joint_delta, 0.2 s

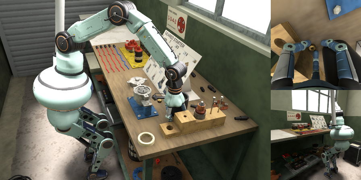R joints 49 47 77 10 46 -93, 378 -463 798, 3 -4 -100, 79 61 0, 33, tips 0 -24 147, 21 12 147, -21 12 147. Torso joints 216. Base. Camera -45 -1213 1509, 25 80 -55, 96 -29 0

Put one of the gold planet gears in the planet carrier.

R501504497500499499498t500503500i498499500m502499500 B500500500
